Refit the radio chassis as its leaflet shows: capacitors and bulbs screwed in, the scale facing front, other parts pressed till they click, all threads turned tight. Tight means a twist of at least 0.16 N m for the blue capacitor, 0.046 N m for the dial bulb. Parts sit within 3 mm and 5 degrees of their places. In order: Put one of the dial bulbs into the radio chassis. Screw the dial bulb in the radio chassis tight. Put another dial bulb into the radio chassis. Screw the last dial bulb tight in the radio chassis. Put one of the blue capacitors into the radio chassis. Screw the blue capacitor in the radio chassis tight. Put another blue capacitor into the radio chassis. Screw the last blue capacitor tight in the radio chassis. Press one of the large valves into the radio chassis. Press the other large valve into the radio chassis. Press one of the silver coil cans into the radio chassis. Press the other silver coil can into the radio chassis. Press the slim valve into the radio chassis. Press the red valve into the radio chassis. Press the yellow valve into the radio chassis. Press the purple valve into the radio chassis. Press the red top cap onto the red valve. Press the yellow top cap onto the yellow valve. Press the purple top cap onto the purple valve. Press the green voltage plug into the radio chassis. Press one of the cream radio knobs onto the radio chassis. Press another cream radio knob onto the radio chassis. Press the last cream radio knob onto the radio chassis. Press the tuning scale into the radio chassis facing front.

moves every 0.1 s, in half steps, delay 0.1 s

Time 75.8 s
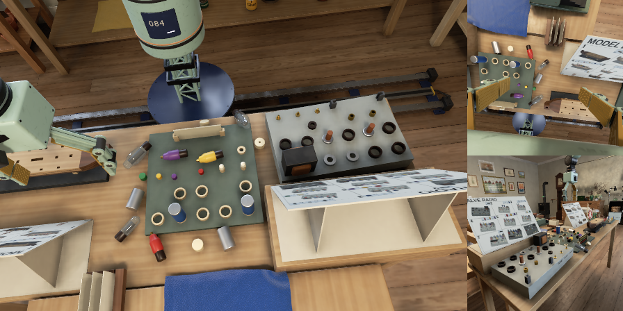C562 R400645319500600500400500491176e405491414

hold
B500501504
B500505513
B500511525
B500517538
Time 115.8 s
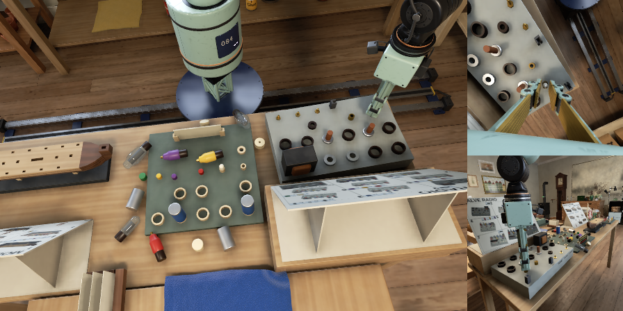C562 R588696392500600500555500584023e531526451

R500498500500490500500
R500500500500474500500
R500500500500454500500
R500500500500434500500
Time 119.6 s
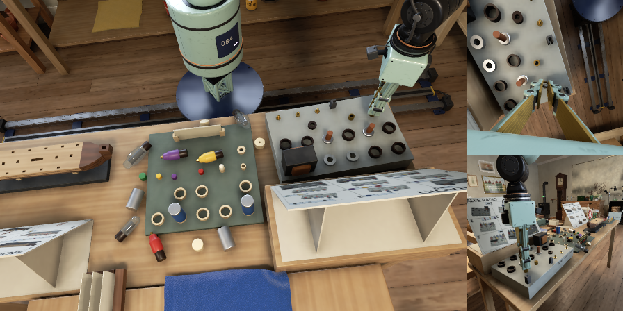C562 R588695392500600501536500593013e531526451

R500500500498528500500
R500500500500522500500
hold
R500500498500504500500
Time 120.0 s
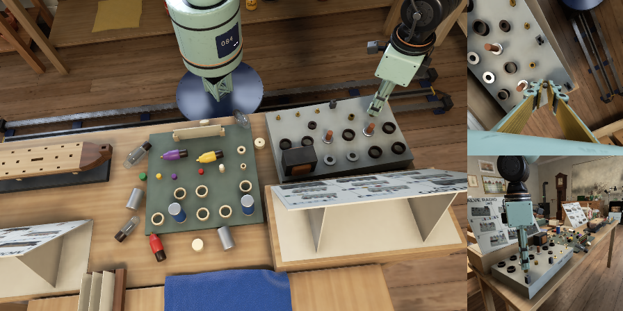C562 R588695392500600500553500585013e531526451

hold
hold
R500500500500500500500
hold
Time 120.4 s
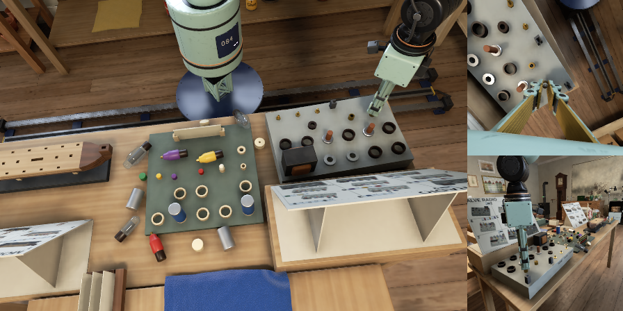C562 R588695392500600500555500584012e531526451

hold
R500500500500500500510
hold
hold
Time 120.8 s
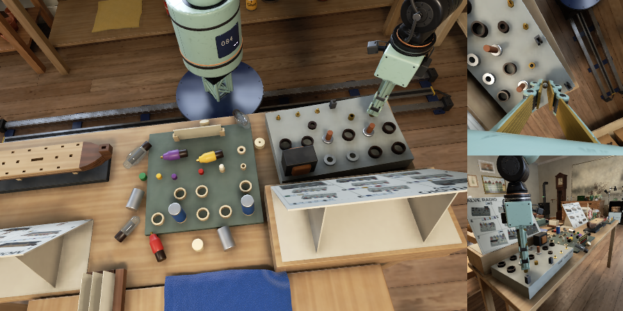C562 R588695392500600500554500584019e531526451

hold
R500500500500492500500
R500500500500478500500
R500500500500460500500
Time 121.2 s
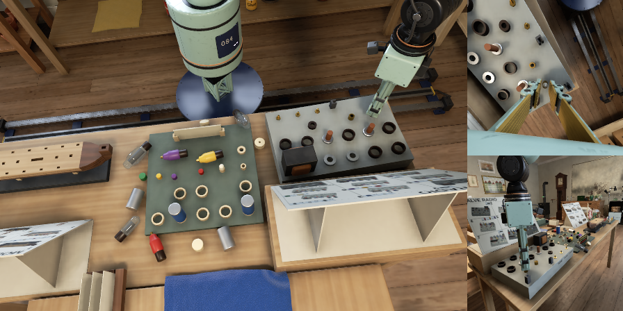C562 R588695392500600500550500586023e531526451

R500500500500446500500
R500500500500438500500
R500500500500434500500
R500500500500440500500
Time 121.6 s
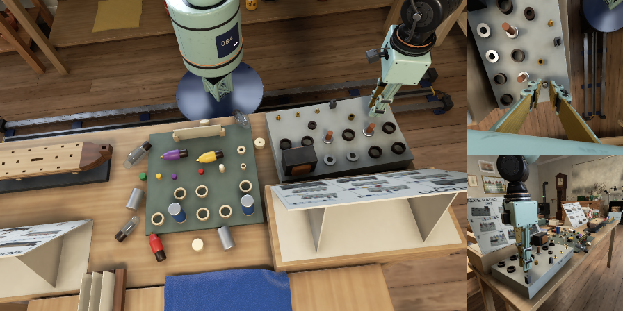C562 R588695392500600500517500599023e531526451

R500500500500454500500
R500500500500472500485
R500500500500488500500
hold
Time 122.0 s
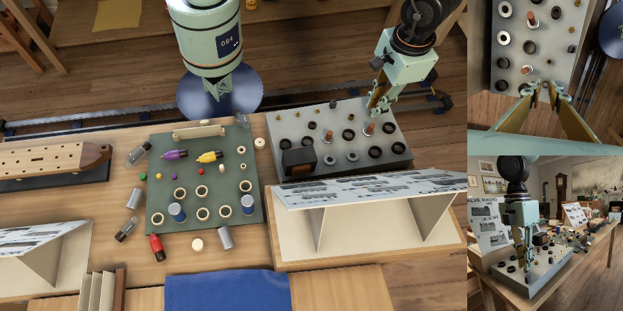C562 R588695392500600500480500598023e531526451

hold
hold
hold
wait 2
R500500500500516500500
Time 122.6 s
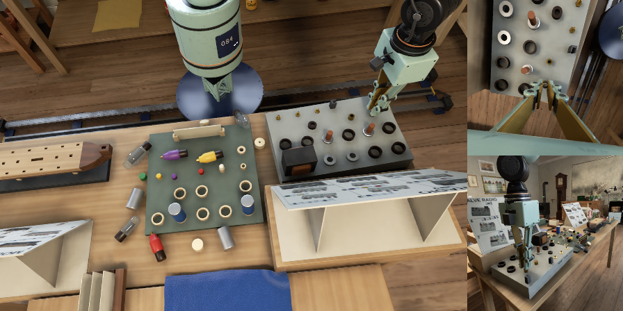C562 R588695392500600500480500598012e531526451

R500500500500534500500
R500500500500554500500
R500500500500566500500
R500500500500558500500
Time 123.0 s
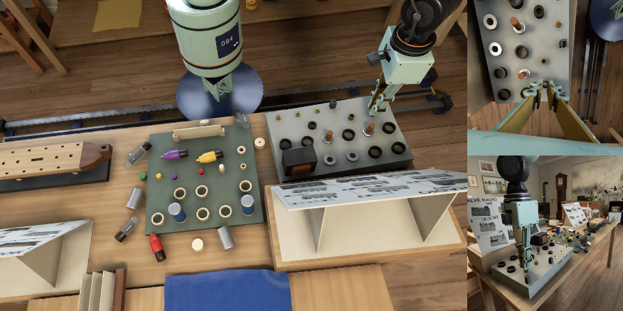C562 R588695392500600500511500599013e531526451

R500500500500544500500
R500500500500534500500
R500500500500528500500
R500500500500528500500
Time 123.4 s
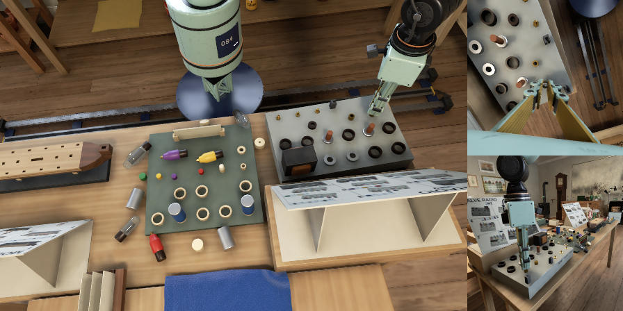C562 R588695392500600500541500591013e531526451

R500500500500526500500
R500500500500516500500
hold
hold
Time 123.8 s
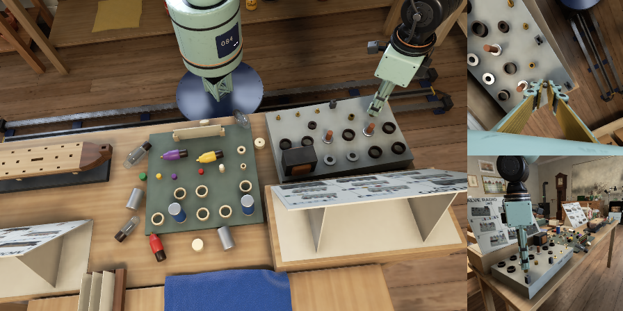C562 R588695392500600500554500584012e531526451

R500500500500500500511
hold
hold
hold
hold
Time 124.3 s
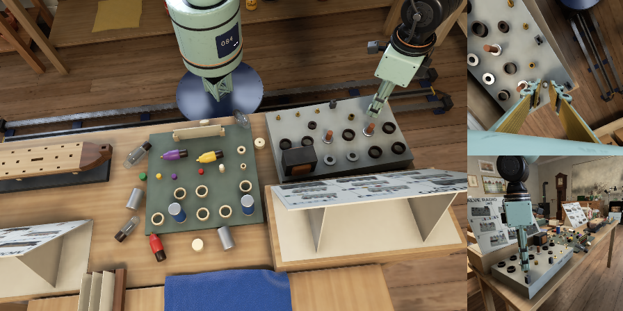C562 R588695392500600500554500584023e531526451

hold
R500490500
R500478500
R498456498
R493442493500498500503
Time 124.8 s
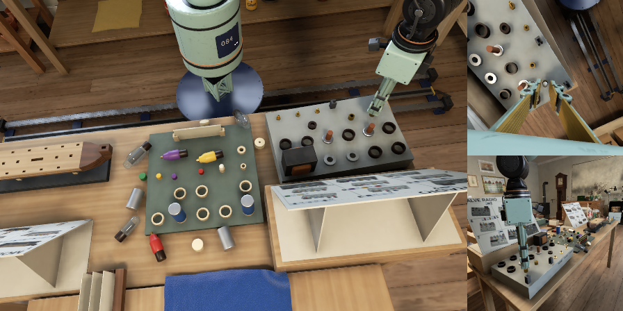C562 R588692392500600500554500584024e531525452

R473434480500492500500
R447438462500484500500
R422448446502474500500
R405462438502470502500
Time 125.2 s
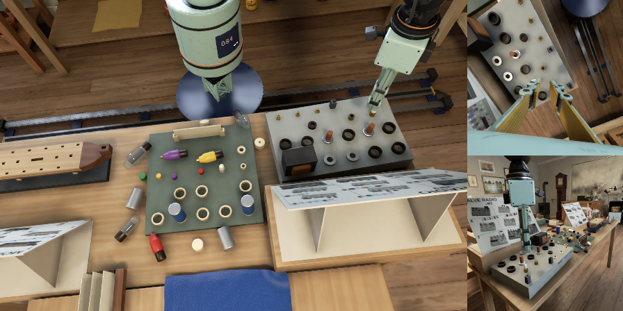C562 R580678386501600499547500588027e522518455

R395476436500468502500
R389484439498466502500
R385492439498466502500
R384496444499466504500
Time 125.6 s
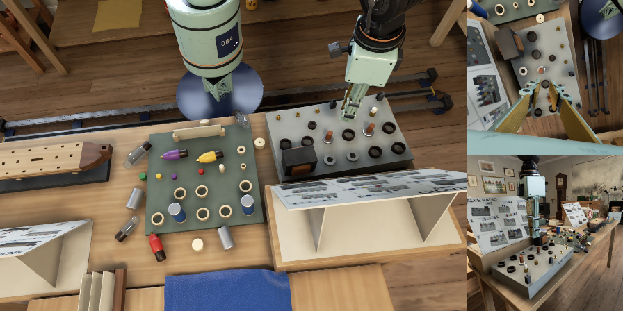C562 R557673372502600500523500597027e508515450

R381500450499466504500
R380506456499464504500
R378510461499464504500
R379514465499466504500
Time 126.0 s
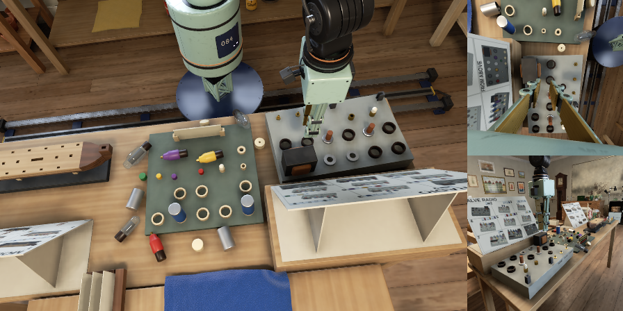C562 R531673362502600500496500600027e495513445

R376518469499466504500
R374522473499466504500
R375528479499466504500
R378534485499466504500
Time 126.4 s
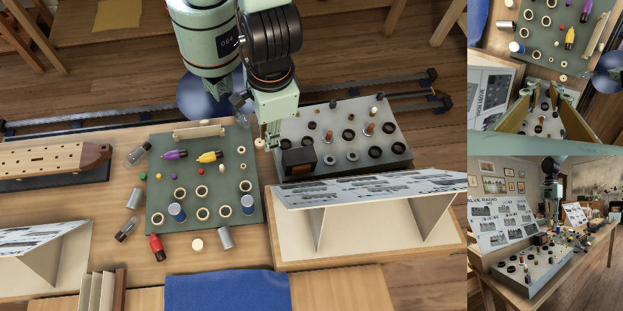C562 R504677355502600501470500595027e481513440

R387540490499468504500
R398544494499472504500
R417550497499476504500
R437552500499482504500
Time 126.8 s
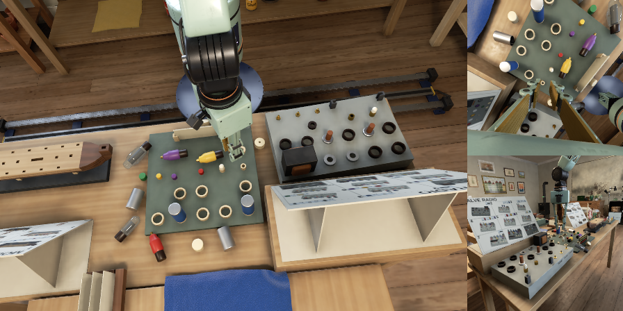C562 R480686353502600501449500586027e469516434

R462552500499488504500
R478548500499494504500
R492536501
R498524500
